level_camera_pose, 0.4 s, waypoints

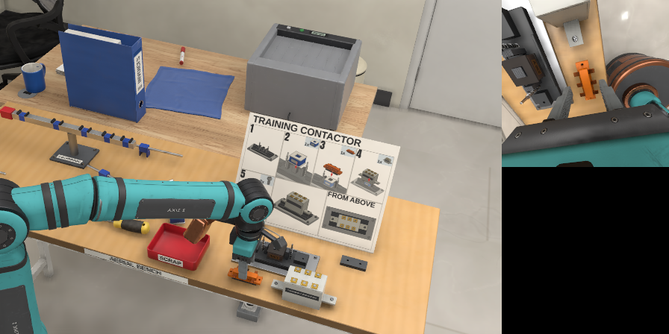R 55 1179 1057, 0 100 0, -31 0 -95, 50. Camera 1230, 4 63 78, 100 -6 0
R514795514500600500469500405050

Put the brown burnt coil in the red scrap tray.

R529775527500600500469500405059
